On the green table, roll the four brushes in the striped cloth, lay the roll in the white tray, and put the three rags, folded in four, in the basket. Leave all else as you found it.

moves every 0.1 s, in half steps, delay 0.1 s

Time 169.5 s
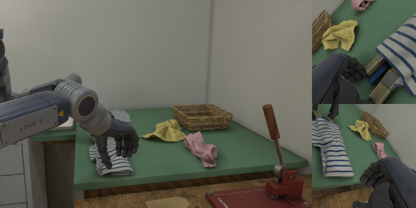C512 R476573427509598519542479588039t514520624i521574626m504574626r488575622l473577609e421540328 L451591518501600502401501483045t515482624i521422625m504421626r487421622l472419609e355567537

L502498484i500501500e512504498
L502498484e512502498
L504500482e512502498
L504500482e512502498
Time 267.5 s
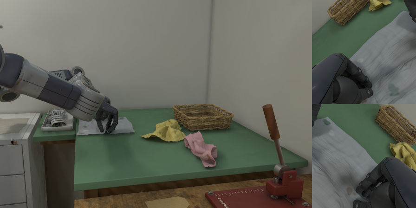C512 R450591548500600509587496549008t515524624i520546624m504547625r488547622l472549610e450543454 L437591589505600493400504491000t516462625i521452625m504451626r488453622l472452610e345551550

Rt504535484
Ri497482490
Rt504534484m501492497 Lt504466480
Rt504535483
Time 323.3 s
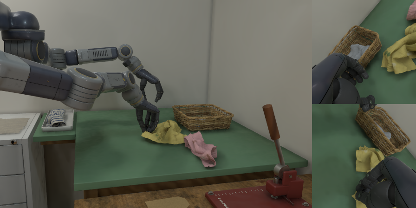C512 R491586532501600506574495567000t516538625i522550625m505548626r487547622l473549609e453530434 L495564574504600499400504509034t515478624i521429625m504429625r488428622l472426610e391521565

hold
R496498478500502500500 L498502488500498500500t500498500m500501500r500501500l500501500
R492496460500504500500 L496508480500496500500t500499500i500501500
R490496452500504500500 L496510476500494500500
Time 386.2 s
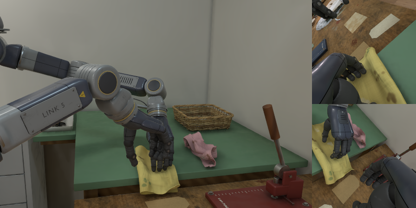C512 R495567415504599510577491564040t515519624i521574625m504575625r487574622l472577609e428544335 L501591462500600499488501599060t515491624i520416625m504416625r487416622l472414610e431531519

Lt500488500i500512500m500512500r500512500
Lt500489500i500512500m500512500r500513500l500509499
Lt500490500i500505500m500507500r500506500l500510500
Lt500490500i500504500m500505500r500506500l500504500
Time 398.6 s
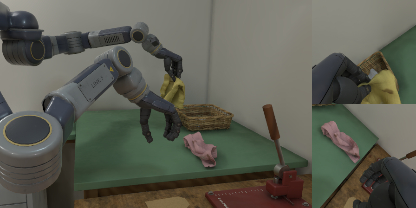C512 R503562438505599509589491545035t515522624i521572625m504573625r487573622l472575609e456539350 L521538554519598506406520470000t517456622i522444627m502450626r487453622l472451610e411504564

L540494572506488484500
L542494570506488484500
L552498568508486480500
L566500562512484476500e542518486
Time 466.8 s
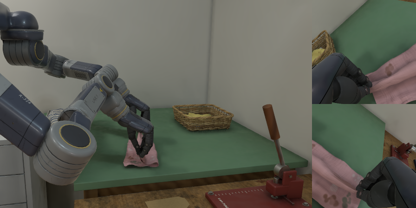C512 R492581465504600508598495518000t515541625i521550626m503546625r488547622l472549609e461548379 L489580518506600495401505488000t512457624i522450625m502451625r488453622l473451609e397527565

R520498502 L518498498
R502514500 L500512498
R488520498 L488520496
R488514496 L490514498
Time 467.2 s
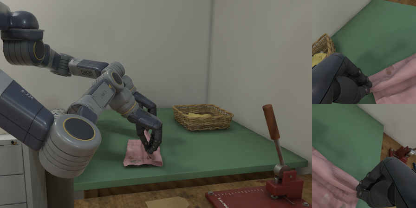C512 R496581465503600508598495518000t515541625i521550626m503546625r488547622l472549609e461548379 L492580518506600495401505488000t512457624i522450625m502451625r488453622l473451609e399527564

hold
hold
L498498498
hold
hold
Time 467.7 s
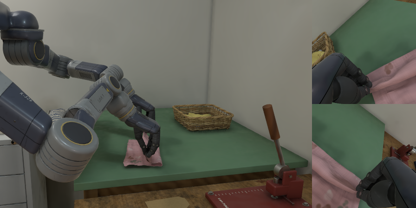C512 R495583465504600508598495518000t515541625i521550626m503546625r488547622l472549609e460549379 L491582518506600495401505488000t512457624i522450625m502451625r488453622l473451609e398529564

R488506498 L488506498
R480512496 L480512496e488504500
R484508496 L484508496
hold
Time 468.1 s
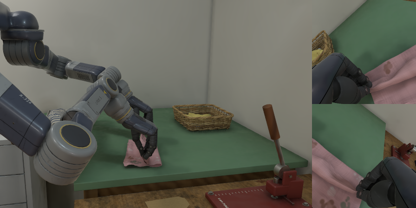C512 R493585465504600508598495518000t515541625i521550626m503546625r488547622l472549609e459551378 L489584517506600495401505488000t512457624i522450625m502451625r488453622l473451609e396529564

hold
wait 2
Rt505539478 Lt508463479
Rt504528486i499487494m502496497r499504500l499505500 Lt506474487i498514493m503505497r500495500l499495501
Rt501505496i500504500m501510500r499511501l499513501 L498496498t504497497i499495500m502492500r499486501l497488501
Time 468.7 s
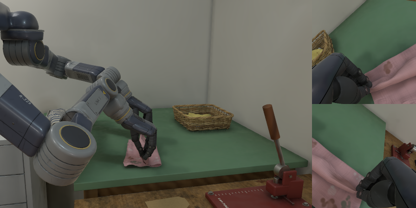C512 R492585465504600508598495518000t515541625i521550626m503546625r488547622l472549609e459551378 L489584517506600495401505488000t512457624i522450625m502451625r488453622l473451609e396529564

Rt500488499i499509499m500516500r500516500l500520501 Lt503513500i499486500m501485501r500483500l499484501
Rt499484500i498516500m501514500r500512500l501514500 Lt503517501i499483500m501484500r501489500l501485499
Rt499482501i498515499m501514501r501508499 Lt503519501i500485499r501492499l502494499
Rt499492501i499509500m501507501r500506500l501502499 Lt500508501i500494500m500496500l501496499
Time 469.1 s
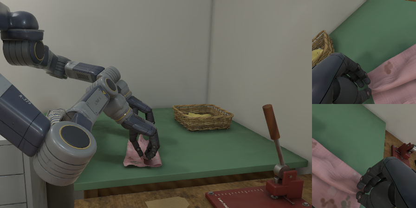C512 R492585465504600508598495518016t515531624i521562625m504561625r487562622l472567610e459551378 L489584517506600495401505488018t515469624i521436625m504435625r488437622l472434610e396529564

Rt500499500i500502500 Lt500501500l500498500
Ri500498500 Li500502500m500501500
R498498498
Ri500499500 L498498500
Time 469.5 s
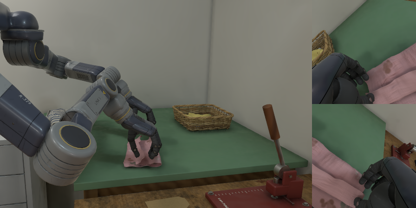C512 R492584465504600508598495518025t515527624i521567625m504567626r487567622l473568609e459551378 L489584517506600495401505488025t515473624i521433625m504433625r488433621l472432609e396529564

R498496496 L498496500
R500492494t500495500i500505500m500505499r500505500l500505500 L498492502t500505500i500495500m500495500r500495500l500495500
R502476488e508486490 L498476508
R504456478500498500500m500504500 L496456518r500495500l500495500
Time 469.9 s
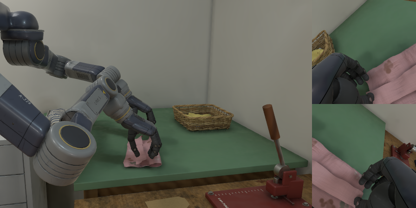C512 R493584464504600508598495518026t515526624i521567625m504568625r487568622l473569609e459551378 L489583518506600495401505488026t515474624i521432625m504433625r488432621l472431609e396529564

R502444472500488498500t500496500i500504500m500504500r500504500l500505500 L492444518500504500500t500510500i500491500m500491500r500490500l500491500
R498442472498478498500 L488442516500508500500
R498442472498472500500i500503500 L486442514500510500500m500493500l500494500e478450508
R500446474498474500500 L486446512500508500500
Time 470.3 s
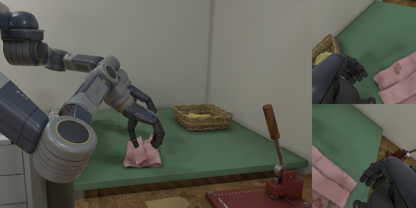C512 R493573459504600508596494527037t515521624i521573625m504573625r487574622l472576609e461546372 L487572522506600495401505491045t515483624i521423625m504423625r488422621l472421610e392521566

R500466482498484500500 L490466508m500499500
L496486502500502500500
hold
hold
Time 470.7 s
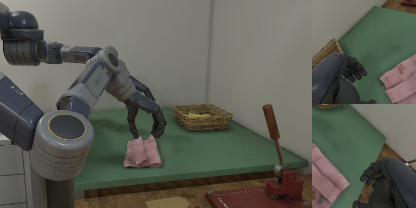C512 R493566456503600507592495539039t515520624i521575625m504574625r487575622l472577609e462543368 L485565524506600495400505495050t515486624i521421625m504421625r488420621l472419609e389515567

hold
hold
R492522512498514498500t500491500i500508500m500509500r500509500l500508500 L496524482504496500500t500496500i500501500m500501500r500501500
R488546528496528498500t500489500i500510500m500511500r500511500l500509500e508508550 L494552466506494500500t500492500i500504500m500502500
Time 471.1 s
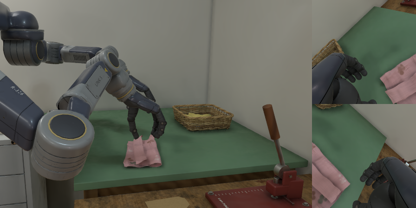C512 R494566456503600507593495537040t515520624i521575625m504574625r487575622l472577609e462543368 L486565524506600495400506494050t515486624i521421625m504421625r488420621l472419609e389515567

R486558536494532498500 L494562460506494500500t500497500i500501500m500501500
R488558536494530498500l500504500 L496560464508494500500t500502500
R486562530496522500500 L496564472e524546490
R488564520498514500500 L496566482e512542488
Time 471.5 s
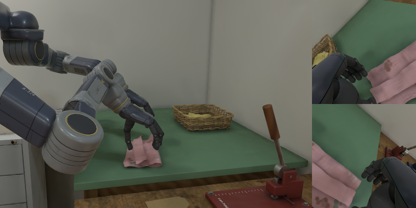C512 R491579464505600502599495516060t515509624i521584625m504585625r487585622l472587609e463546380 L485579516505600500401505490046t515483624i521422625m504422625r488421621l472419609e395524565

R492552510 L498552490
R496534502500502500500 L498534496
R498524498 L498522498
R498516498t500498500i500502500m500501500r500501500l500501500 L498516500t500503500i500497500m500497500r500498500l500498500
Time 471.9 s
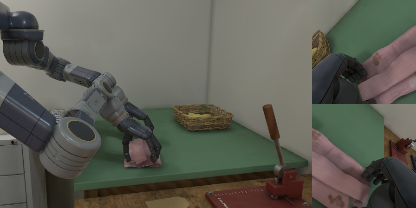C512 R490590466505600500599495512060t515509624i521584625m504585625r487585622l472588610e460551384 L485590514505600501401505490048t515485624i521422625m504422625r488421621l472419609e396532563

R500508498 L502508500
R502502498t500497500i500503500m500502500r500502500l500502499 L504502500t500504500i500496500m500496500r500496500l500497500
L506502500500500502500t499506500i500496500m500496500r500496500l501497500
R502500500t500496500i500502500m500503500r500503500l500502499 L506502500t500506500r500496500l501497500
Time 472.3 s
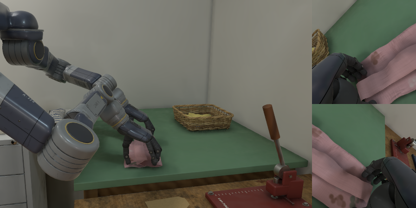C512 R490591466505600501599495512064t515507624i521587625m504586625r487587622l472588610e459551384 L486591514505600501401505491054t515487624i521418625m504418625r488418621l472416609e396533563

R502500500 L506502500t499508500i500496500m500496500r500496500l501497500
R502500498t500496500i500502500m500503500r500503500l500505498 L504500500i500497500l500497500
R500500498t500496500 L504500500t499509500i500495500m500495500r500495500l500496499
R500500498500500500500 L504500500
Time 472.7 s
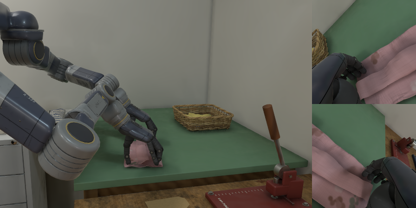C512 R491591466505600501599495512070t515504624i521589625m504590625r487590622l474588610e460551384 L487591515504600500401504490067t515495624i521413625m504413625r488413621l473410609e398532563

Rl499504499
Lt500503500
Lt500501500
hold
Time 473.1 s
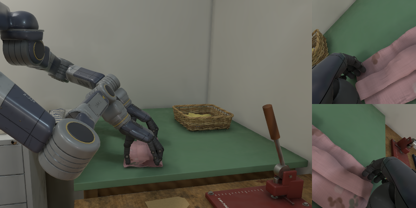C512 R491591466504600500599496512072t515502624i521589625m504590625r487590622l473592608e460551384 L488591515504600501401504490073t514500624i521411625m504411625r488410621l473410609e399532563

Lt501499500i500501500r500503500l499500500
Rt501500500 Lt501492501i500504500m500502500r500507500l499504500
R500496500t501500501 L498496498t501486501i500507500m500504500l500504500
R500474498500496504500e512482498 L498476498500498504500t501485501i500507501l500503499
R502454498500492506500t500504500i500497500m500497500r501497500l500498501 L500456498500500506500t501486500i500507500m500505500r500503500l499501498
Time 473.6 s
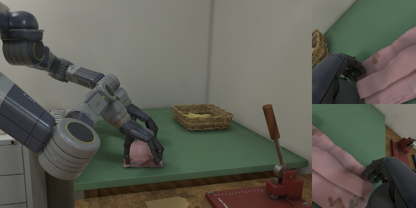C512 R491590466504600500599496512072t515502625i521589625m504590625r487590622l473592608e460551384 L488590515504600500401504490061t515491625i521416625m504413625r488416621l473417611e399532563

R504464498500494504500t500515500i500492500m500496500r501494500l500494501 L502464498500500504500t500505499i500496500m500499500r500496500l499496499
R506486498t501525498i500487500m500494500 L504484498t499505499i500497500m500501500r500499500l499496499
R506498498t500501499i500497500l500497500 L506496500i500497500l500498500
R506498500500498502500t500502499i500495500m500495500r500495500l500497500 L506498500500500502500t500498500i500503500m500504500r500504500l500503500
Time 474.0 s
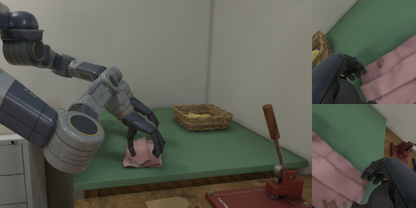C512 R492584466501600500599499516047t516520624i521580625m504585625r488585622l473586609e462547384 L489585515501600500401501490059t515490624i521416626m504415625r488415621l472414610e402528564

R506498500t499493500i500501500m500496500 L506498500t500490500i500504500m500502500e512492500
R506498500t499501500i500497500l500497500 L504498500t500496500i500503500m500503500l500502500e510490500
R506498498m500496500r500496500l500496500 L504498498t500495500i500503500r500503500l500504500
R506498498t500507500i500495500m500499500r500494500l500494500 L504498498t501485497i500509499m500506499r500506500l500506500
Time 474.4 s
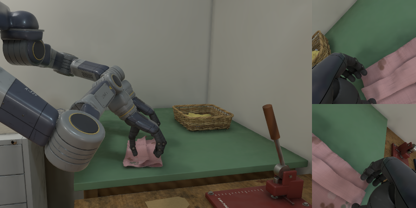C512 R494584467500600500599500517049t515515624i521578625m504581625r488581622l473582609e462547384 L490585515500600500401500490050t515484624i521419626m504418625r488419621l472417610e403526564

R506498498500498502500t500502500i500497500m500498500r500497500l500498500 L504498498500500502500t500498500i500505500m500505500r500505500l500503500
R506498500t500504500i500495500m500496500r500495500l500497500 L506498498t500498500i500505500m500505500r500505500l500503500
R506498500t500503500i500496500r500495500l500496500 L506498498i500502500m500504500r500504500l500503500
R504498500i500495500m500492500r500494500l500497500 L504498500t500498500i500505500m500505500r500505500
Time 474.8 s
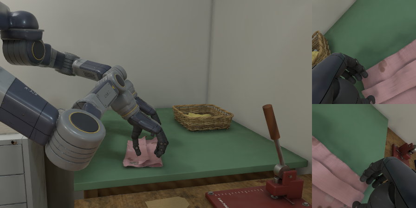C512 R496584467499600500598501517041t515519624i521574625m504577625r488575622l473578609e463546384 L491585515499600500401499490038t515479624i521426625m504424625r488425621l472422610e405526564

R504498498500500502500t500503500i500495500m500496500r500494500l500496500 L504498500500500500500t500497500m500504500r500504500l500503500
R506498498500498502500t500503500i500495500m500493500r500494500l500496500 L504496498i500505500m500504500r500505500l500504500
R506498500t500503500i500495500r500495500 L506498498500500502500t500497500i500504500m500504500r500504500
R506498500t500507500i500495500m500492500r500494500l500493500 L506498500t500497500i500505500m500504500r500505500l500504500
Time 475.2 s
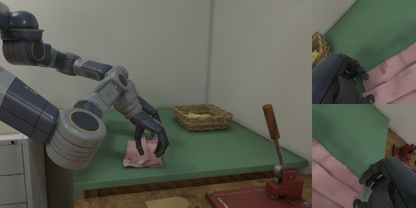C512 R497584467498600500598502518030t515523624i521567625m504570625r488567622l473572610e463546384 L493584515499600500401499490030t515476624i521431625m504429625r488431621l472426610e406525564

R506498500500500502500t500509500i500495500m500496500l500495500 L504498500t500497500i500504500m500504500r500504500l501505500
R504498498t500504500i500496500m500496500l500495500 L504498498t500497500m500504500l501505500
R502498498t500503500m500497500l500496500 L502498498t500497500m500504500l500504500
R500502498t500505499i500496499m500498500 L498500498t500495499i500504499m500501500
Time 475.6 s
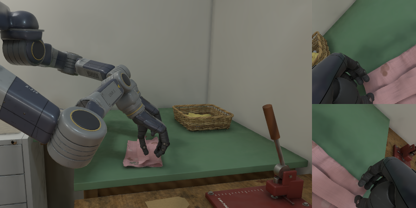C512 R499584467497600500598503518017t515530624i521562625m504563625r488562622l472566610e463545385 L494584515498600500401498490022t515472624i521436625m504435625r488435621l473432610e408525563

R498516498t501517495i500491497m500496499 L498514498t501484496i500509498m500503499
R496530498t500502500i500499500m500499500 L498530498t500498500i500501500m500501500
R498530498t501508497i500496499m500497499 L498530498500500502500t501491498i500504499m500504499
R500522498500500500500t499492503i500506502m500501501 L498522498t499508502i500494501m500499501
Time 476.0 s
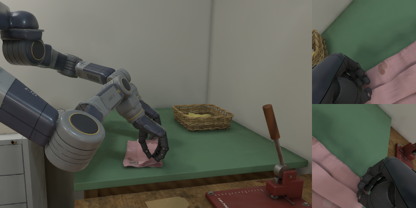C512 R498588467497600500598503518005t516539622i521557624m504561625r488562622l472564610e462547385 L494589516497600500401497490010t516464623i521441624m504437625r488435621l472433610e408527563

R498512498e502498498 L498512498
Re504496500
R498498498
hold
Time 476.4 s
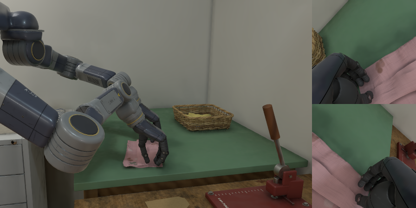C512 R498591467497600500598503518013t515533624i521561626m504561625r488562622l472564610e462547384 L494591515497600500401497490017t515469624i521437625m504437625r488435621l472433610e408529563

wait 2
R498500498 Lm500498500
Rt500496500i500503500m500503500r500502500l500503500 L498502500t500503500i500497500m500495500r500498500l500498500
R496500498 L496502498
R494500498t500496500m500504500r500502500 L494500498t500506500i500495500m499492501r500495500l500496500
R492500498t500495500i500504500m500506500r500504500l500503500 L492500498t500506501i500494501m499493501e500492502
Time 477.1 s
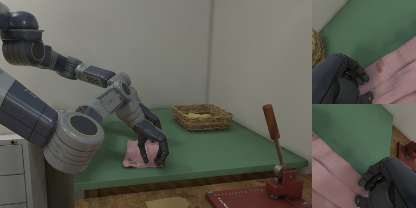C512 R498591467497600500598503518018t515530624i521564626m504563625r488564622l472566610e462548384 L494591515497600500401497490022t515471624i521435625m504434624r488434621l472431610e408529563

R492500496t500494500m500506500l500503500 L492500498t500508501i500493501m500491501r500495500l500495500e500492502
R492500496t501492500i500505500m499508500r500505500l500505500 L494500498t500507501i500493501m500492501e498500500
R492500498t501493500 L494502498t500508500i500492500m500492501r500496500l500496500
R492498498t500492499i500506499m500508500r500505500l500505500 L492502498t500508500i500492500m500493501r500497500l500497500
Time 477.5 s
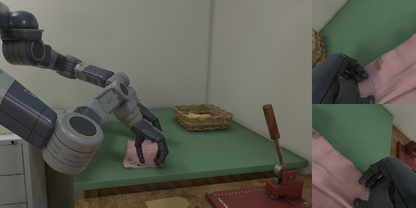C512 R497591467497600500598503518031t515524624i521568626m504570625r488569622l472571610e462548384 L493591515497600500401497490036t515479625i521428626m504426625r488428621l472426610e407528563

R492498498t500496500i500506500m500507501r500505500l500505500 L492502498t500507500i501492500m500493501r500496500l500496500
R494500496i500506500m500508500r500505500l500505500 L492502498t500503500i501493500m500493501r500496500l501496499
R494500496t500497500i500505500m500508500r500506500l500506500 L492502498t500502500i500493500m500491501r500495500l501494499
R494500498t500497500m500507500 L492502498l500496500
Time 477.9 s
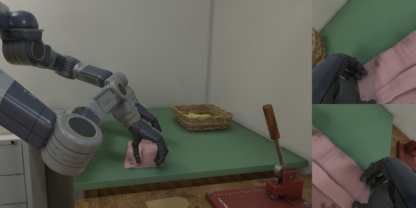C512 R495591466497600500598503518044t515518624i521576625m504579625r488575622l472577610e461549383 L491591515497600500401497490051t515486625i521419625m504420625r488423621l473421609e405529563

R492498498t500496500i500504500m500507500r500505500l500505500 L492502498t500503500i500494499m500491500r500495500l500496500
R492498498t500496500i500503500m500506500r500504500l500504500 L492502498i500499500l500497500
R492500496t500495500i500505500m500506500r500505500l500505500 L492502498t500505500i500499500m500491500r500494500
R492500496t500495500i500504500m501505500r500504500l500504500 L492500498500500500500r500496500l500498500
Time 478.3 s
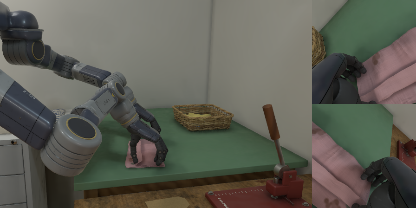C512 R494591466497600500598503518055t515513624i521580625m504586625r488581622l472584610e461549383 L490591515497600500401497490060t515489625i521415625m504413625r488417622l473416609e404529563

R492500498t500495500i500505500m501504500r500505500l500504500 L492500498t500505500i500498500m500492500r500495500l500494500
R492500498t500495500i500504500m500504501r500505500l500504499 L492502498
R492498498t500496500i500504500m500504501r500505500l500504499 L492500498t500505500i500496500m500494500r500495500l500494499
R492498498t500495500i500505500m500505501r500504499l501503499 L492500496
